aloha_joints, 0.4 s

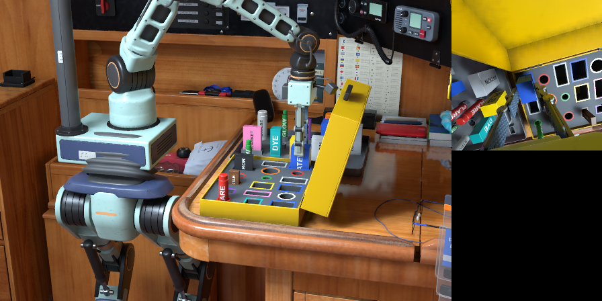R joints -51 -37 -126 105 -36 57 29, 38 -476 103, 0 0 -100, -100 0 0, 40. Torso joints 284. Base. Camera -1704 -760 720, 91 26 -34, 27 -96 -1
[-0.887, -0.653, -2.205, 1.828, -0.626, 0.990, 0.513, 0.29, 0.284, 0.000, 0.000, 0.000]

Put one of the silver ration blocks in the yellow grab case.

[-0.876, -0.602, -2.181, 1.794, -0.563, 1.050, 0.474, 0.29, 0.284, 0.000, 0.000, 0.000]
